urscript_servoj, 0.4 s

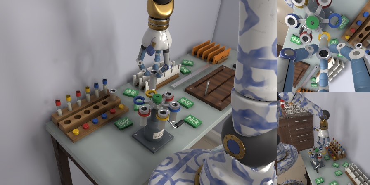R joints 13 10 -7 113 1 57 -20, 423 -132 244, 0 0 -100, 100 -1 0, 26, tips 0 -21 146, 18 11 146, -19 11 146. Torso joints 534. Base. Camera -12 408 653, 55 -60 -58, -71 -70 5
servoj([0.2339, 0.1723, -0.1235, 1.9709, 0.0216, 0.9948, -0.3545])
rq_move(208)
set_thumb([0.000, -0.021, 0.146])
set_index([0.018, 0.011, 0.146])
set_middle([-0.019, 0.011, 0.146])
set_torso([0.534])
set_base([0.000, 0.000, 0.0000])

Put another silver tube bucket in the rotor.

servoj([0.2321, 0.2114, -0.1200, 2.0127, 0.0279, 0.9147, -0.3538])
rq_move(235)
set_thumb([0.000, -0.010, 0.141])
set_index([0.005, 0.002, 0.140])
set_middle([-0.006, 0.004, 0.140])
set_base([0.000, 0.000, 0.0002])
